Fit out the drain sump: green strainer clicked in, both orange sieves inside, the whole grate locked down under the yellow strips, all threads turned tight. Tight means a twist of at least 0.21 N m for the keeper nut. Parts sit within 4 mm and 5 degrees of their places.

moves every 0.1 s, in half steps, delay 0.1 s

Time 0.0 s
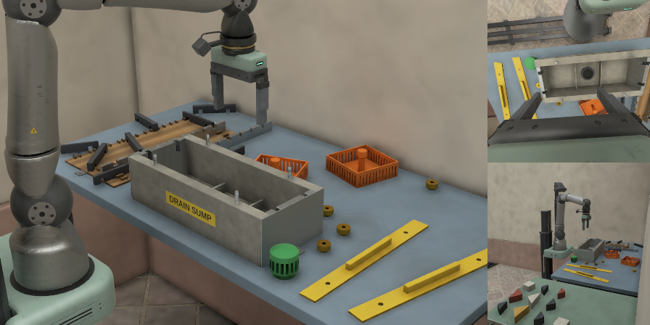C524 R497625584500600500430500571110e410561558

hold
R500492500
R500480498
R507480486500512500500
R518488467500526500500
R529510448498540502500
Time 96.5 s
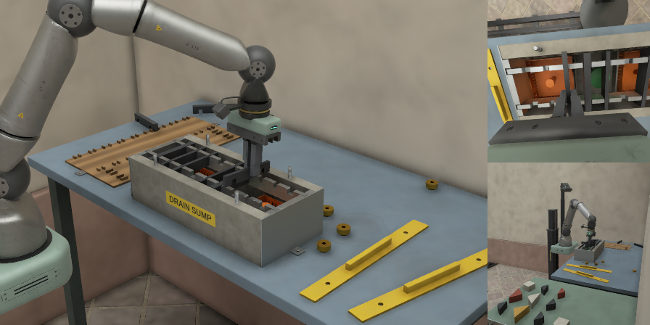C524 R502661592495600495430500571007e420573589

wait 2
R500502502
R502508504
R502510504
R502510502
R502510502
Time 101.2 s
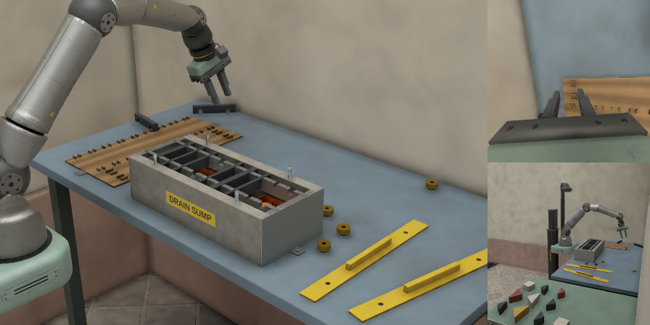C524 R483660711531594514436531430033e420583626

R479500610505458492500
R479498608505460492500
R479498610508460494500
R479500610508458494500
R479506610508458494500
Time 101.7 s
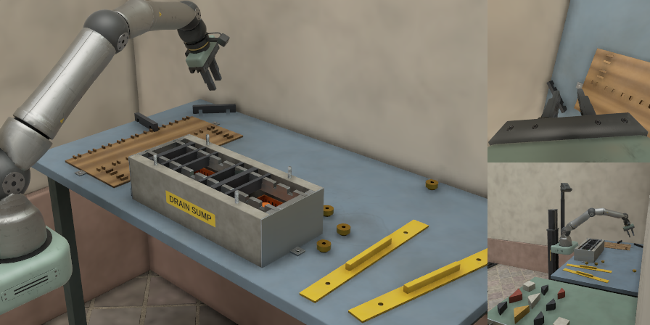C524 R478660741528591531470539413033e424596640

R479520604508460495500
R480542595508464495500
R485560577508470495500
R489572551506480498500
R496562526504490500500
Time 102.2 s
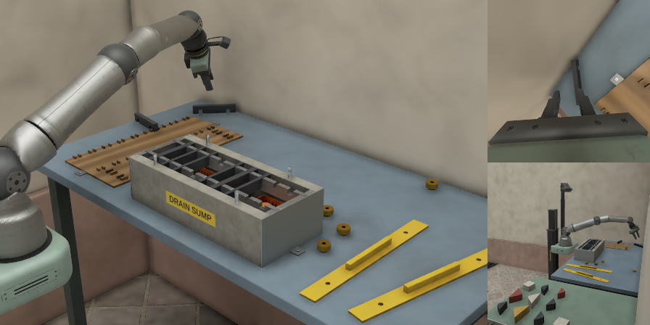C524 R472671766520588544502544410033e425620657

R497540510502496500500
R500518502
R502506500
hold
hold
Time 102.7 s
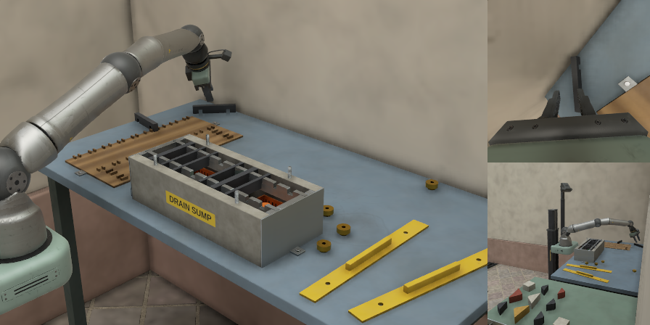C524 R472679768518587545504545411033e425626659

hold
R498508498500500500494
R496518496
R498532496
R498542498
R500540500
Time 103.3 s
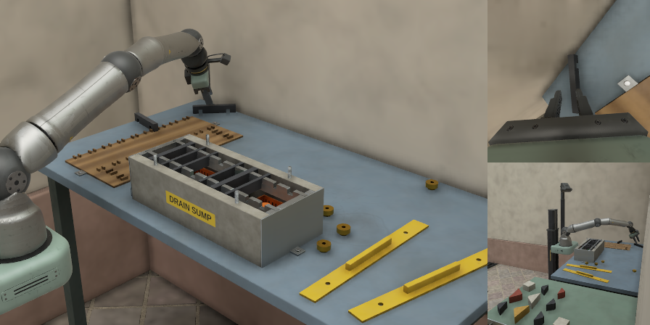C524 R471683768519587546504546411027e426625658

R500528500
R500516500
R500506500500500500472
hold
hold
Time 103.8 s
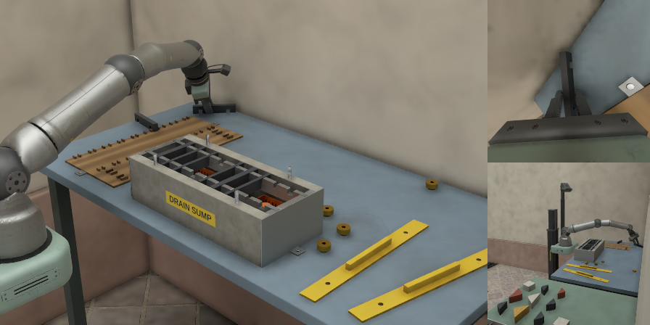C524 R471689768519587546504546411017e427626658

hold
R500504502
R500494502
R502476500500500498500
R505438486498506498500
R510408469498512498500
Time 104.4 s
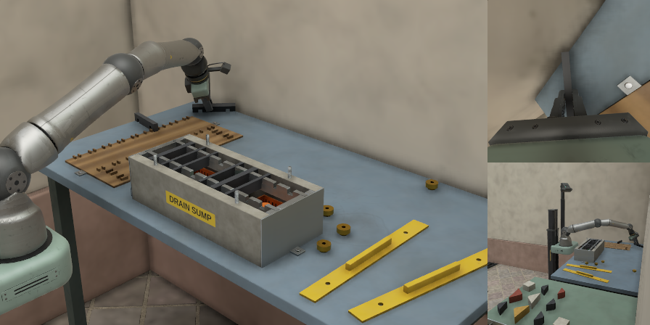C524 R471687768519587545504545411013e427626658

R515404447498518500500
R520414431496524500500
R523418422494528500500
R523422420494528500500
R525432414494530500500
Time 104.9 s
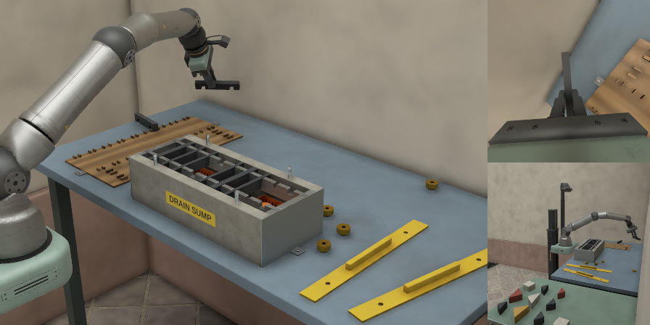C524 R476663753527589538487542410013e425606647

R526442406492534501500e491440448
R528466398492536501500e491446448
R529484390492538503500e487450449
R529494388492540503500
R529498390492540503500
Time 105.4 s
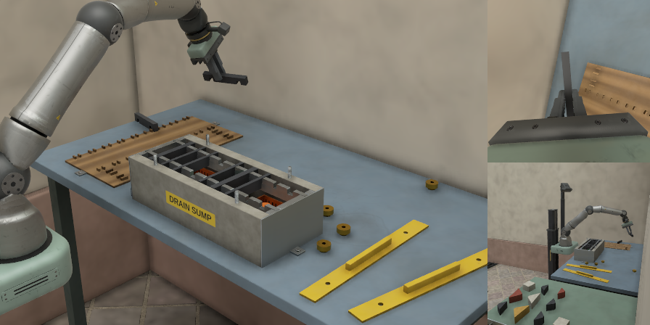C524 R483651726535591522458536417013e421589633

R529500388492540505500
R529500388492540505500
R529500388492540505500
R527498388494540504500
R527498390494540506500
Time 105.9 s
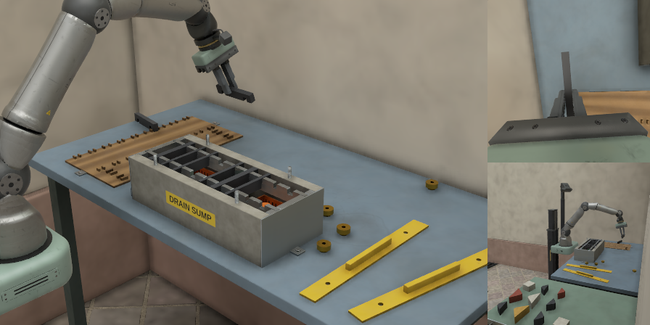C524 R491651695536593501428529437013e418580622

R525498390494540506500
R525500390494540506500
R525498388494540506500
R525498390494538506500
R523500392496538506500
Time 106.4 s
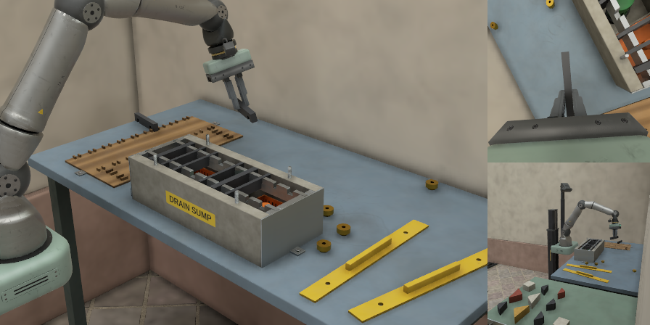C524 R498651664528595485408522468013e417576613

R525498392497540508500
R525498392497540508500
R525500392499540508500
R523498392498540506500
R523498392498540506500
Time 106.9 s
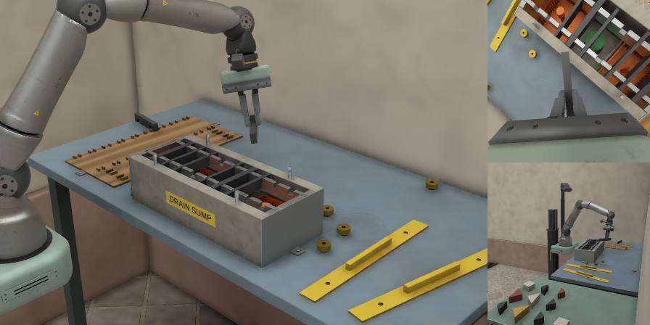C524 R504652634512596475401514504013e420576606

R523498394499540508500
R523498394501540508500
R523500394501540508500
R523498394501538508500
R523500396503538508500
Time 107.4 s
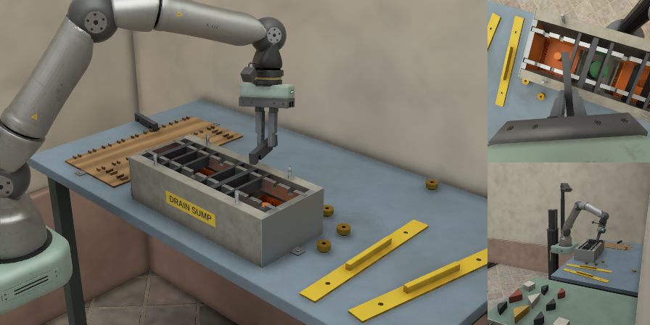C524 R511651605495596473409507541013e427579599

R524498400502538506500
R522502408502536506500
R516522435500526504500
R509538459500516502500
R503536484
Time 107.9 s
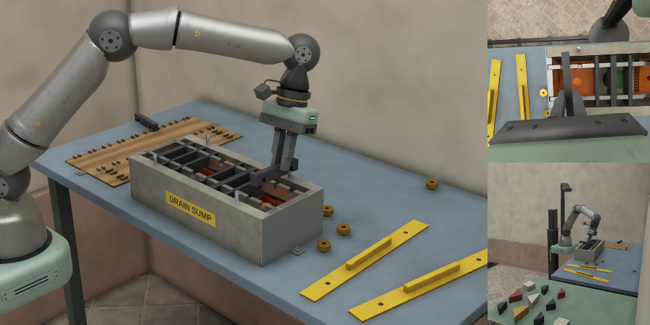C524 R517654579481596480428500569013e438586590

R502526494
R498512500
hold
hold
hold
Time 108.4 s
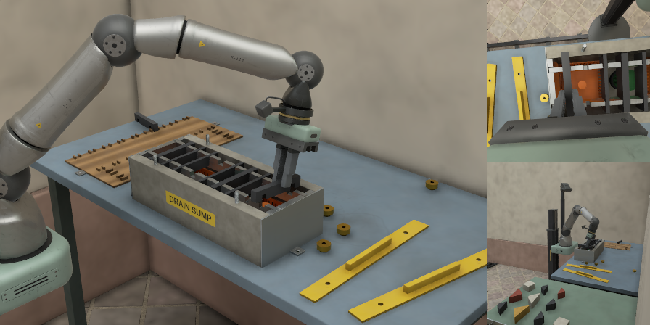C524 R517660577481596480430500571013e439587589

R502502502500500502500
R504506502
R504510502
R500510502
R502510502
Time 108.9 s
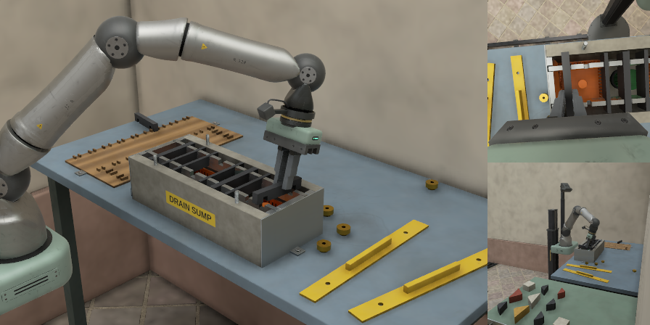C524 R517662577480596481430500571013e440588589

R504508504502500500500
R502510504504500496500
R498516500506500494500
R498522500506500494500
R500526498504500496500
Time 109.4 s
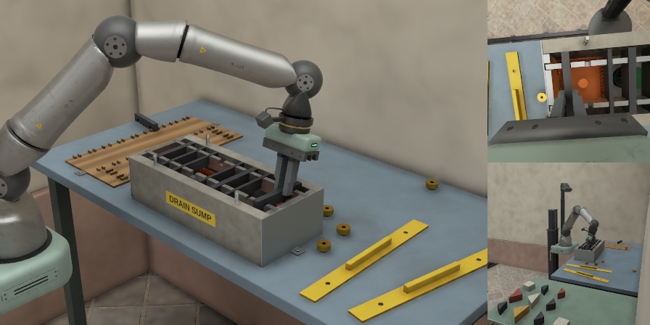C524 R518666578483597484430500571013e440588589

R500516498
hold
R498508500500500502500
hold
R498510500500500502515
hold
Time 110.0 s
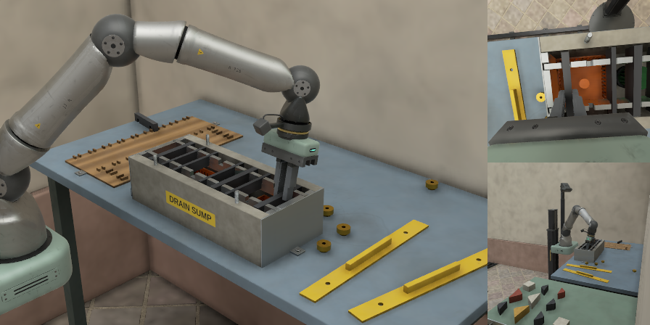C524 R518668578485598485429500571013e439587588

hold
R500498498
R500496498
R500484500
R500468502
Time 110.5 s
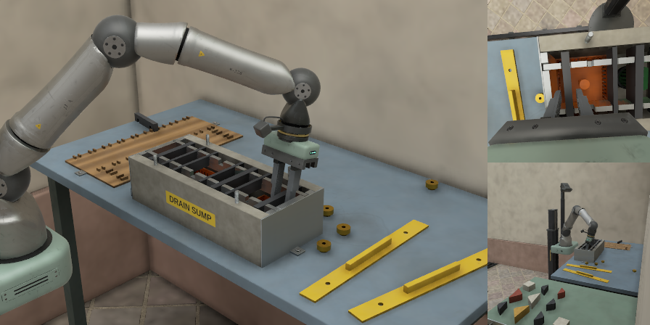C524 R517669578484598485429499571028e439587588

R495448508500502498500
R487436521500506498505
R473448548502516500500
R459474575502524500500
R448492592502528498500
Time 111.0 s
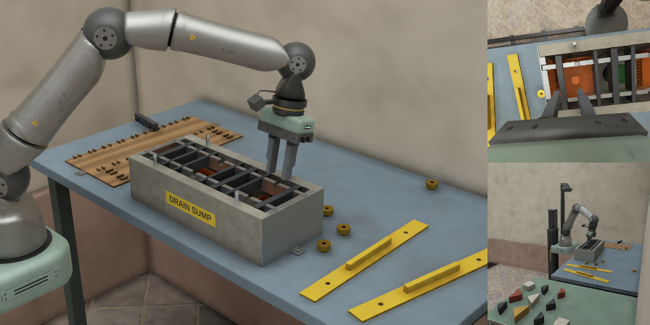C524 R515656583484598487434499575033e434583589

R446498598502530496500
R446500598502532498500
R444500598502532498500
R444500596502532498500
R446500598502532496500
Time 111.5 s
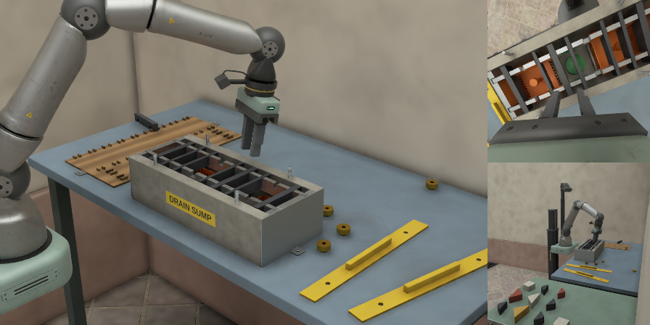C524 R500655609484598493458500591033e423575598

R446500598502530496500
R446500598502530496500
R446500596502532498500
R446500596502532498500
R446500598502532496500
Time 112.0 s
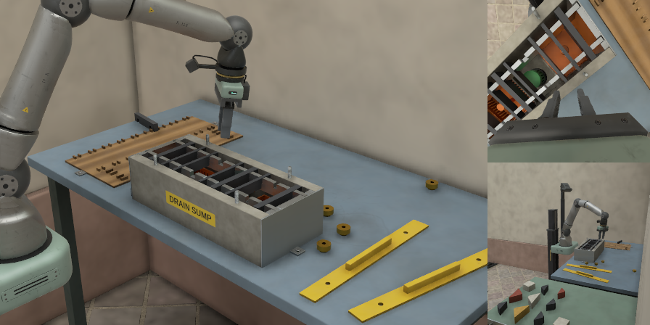C524 R485655636487599498487500599033e413571604

R446500598500532496500
R446500596500532498500
R446500596500530496500
R446500596500530496500
R446500598500532496500
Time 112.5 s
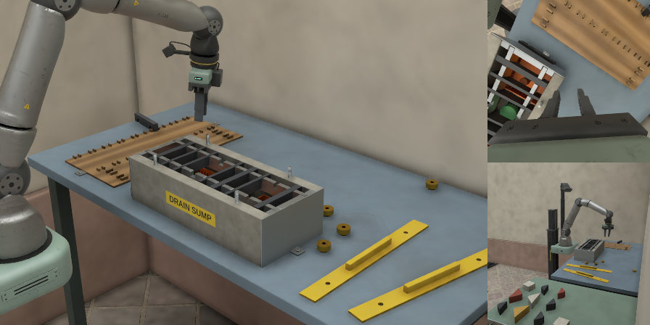C524 R470655663490600501517500599033e406570611

R448500596500532496500e492506531
R446500596500532496500
R448500594500532498500
R446500596500530498500
R446500596498530496500
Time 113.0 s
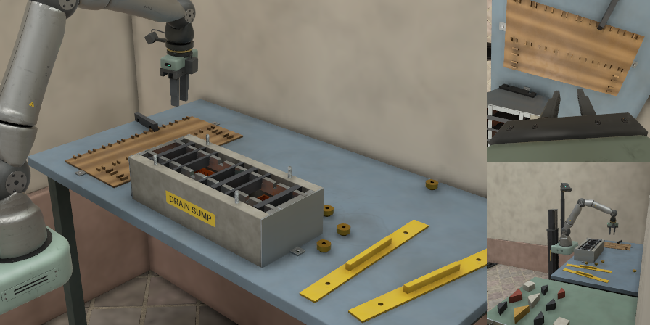C524 R455655690494600503545500589033e403573621

R446500596498532496500
R446502596500532498500
R448504594500532498500
R448520592498530498500
R449538587498528498500
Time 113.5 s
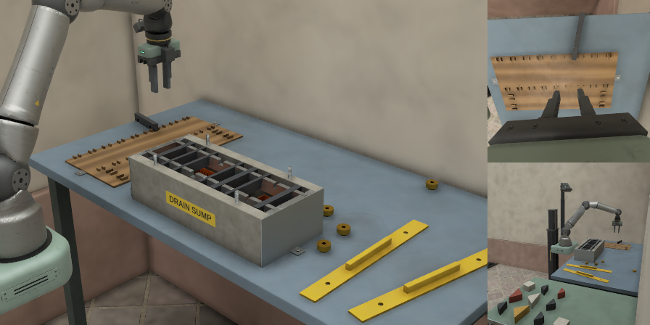C524 R441655716498600502570500572033e399580637

R457558577498526498500
R464572566498522498500
R473582550500516498500
R480580531500510498500
R491556515
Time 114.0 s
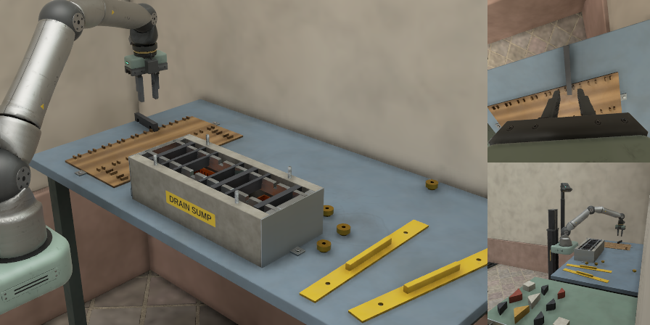C524 R429672736500600500584500555033e396594654

R498530506
R502510498
hold
R500500500
hold
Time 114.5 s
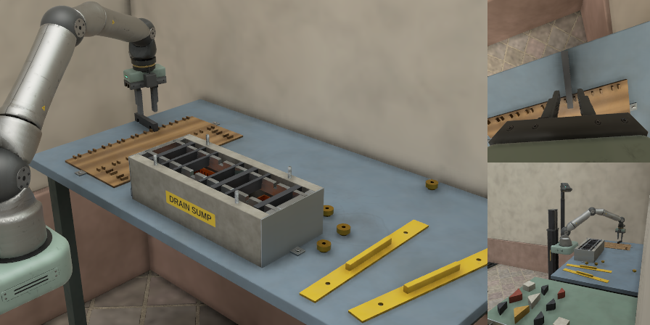C524 R428680738500600500585500553033e396597657

hold
R498506500
R498516498
R498530498
R500538500
R500536500
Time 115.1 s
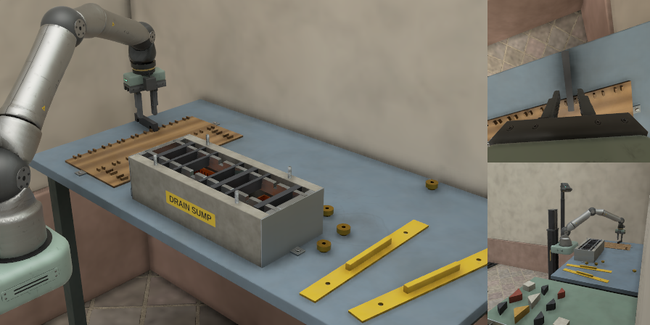C524 R428684737500600500585500553033e396598657

R500528500
R500514500
R500504500502498500467
hold
R500498500500500500500
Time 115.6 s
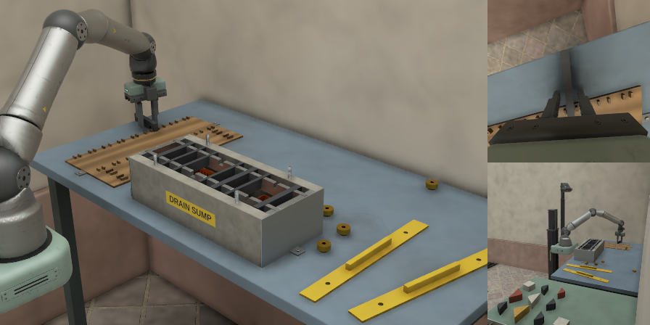C524 R428690737500600500584500554032e396600659

hold
R500498500
R500488500
R500470500
R500436494500496500500
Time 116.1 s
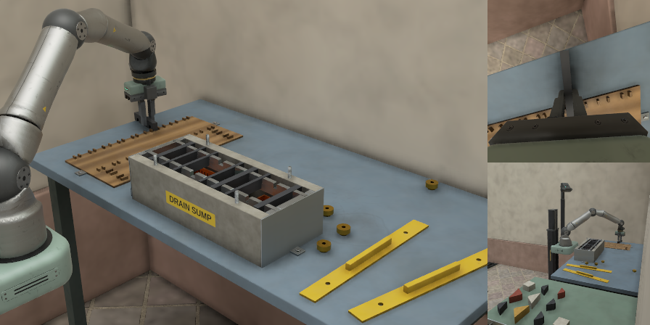C524 R428688737500600500584500554014e396599658

R501410484502488502500
R500402464502472502500
R501408446502460502500
R498412436502452504500
R500416430502448504500
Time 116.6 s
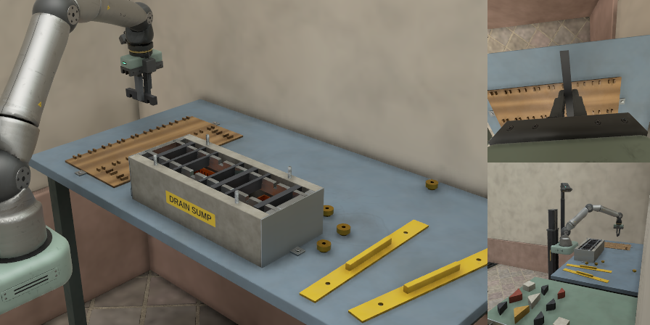C524 R428665728499600502569499572014e395587648

R499424424500442504500
R499434418500438504500
R498456412500434504500
R498478408500432506500
R500494408500430506500
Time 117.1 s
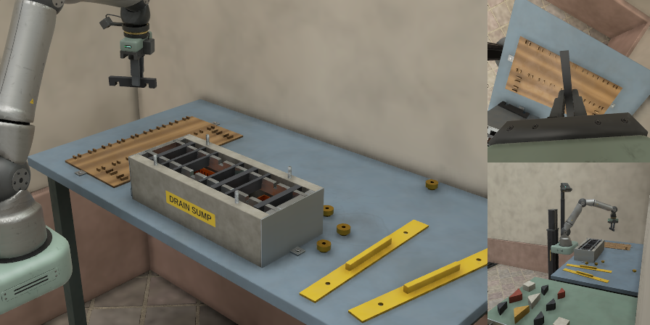C524 R428649706495600501518500598014e394573627

R500498406498430506500
R498498406498430506500
R500500406498432506500
R500500410496434504500
R501500418496440502500
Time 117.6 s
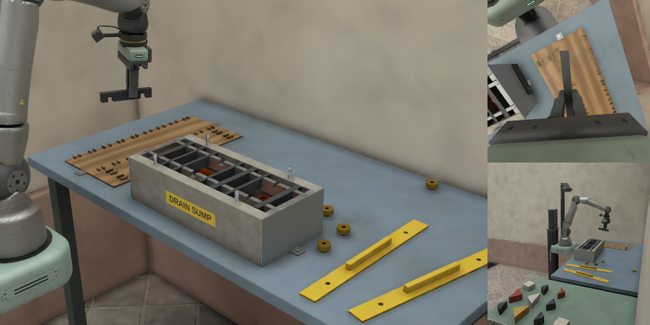C524 R427648680491599496454500589014e390565609

R500508442498456502500
R500514464498472502500
R501518484
R502514496
R500508500
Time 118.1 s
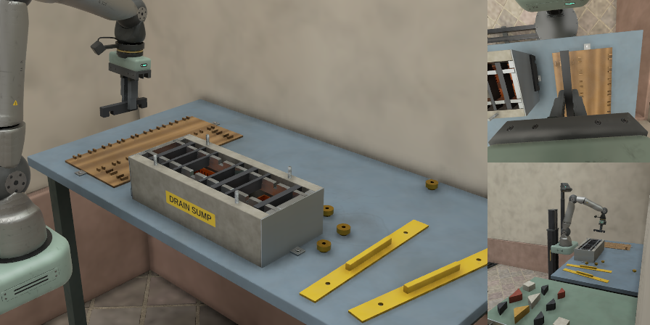C524 R427651669491599491430500571014e386563602

hold
hold
hold
B500499500
B500493500
B500483500
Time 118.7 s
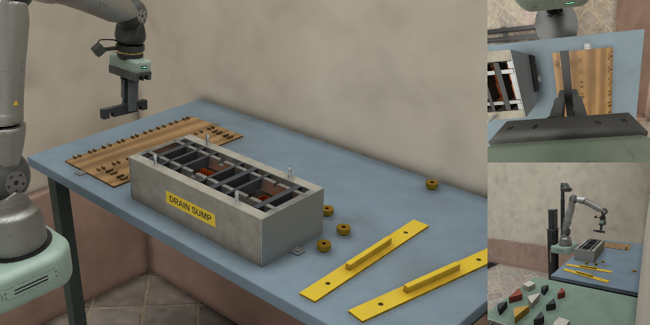C524 R428652668491599491430500572014e387563602

B500471500
B500461500
B500452500
B500444500
B500439500
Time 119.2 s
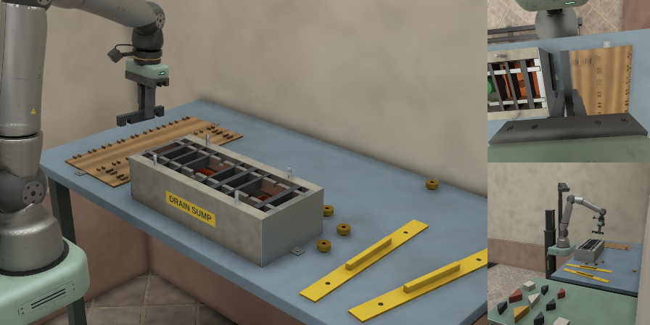C524 R441652654491599491430500572014e399563590

B500436500
B500436500
B501437500
B501442500
B500447500
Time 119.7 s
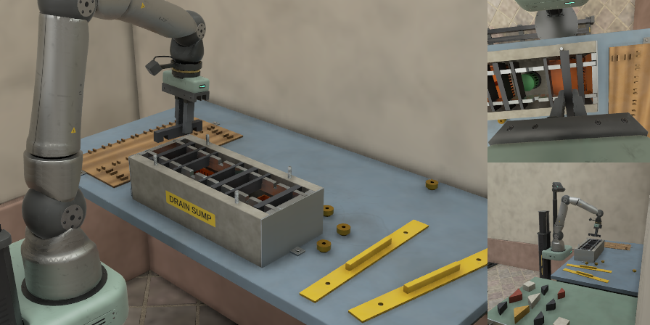C524 R466652629491599491430500572014e423563565

B500455500
B500465500
B500476500
B500488500
hold
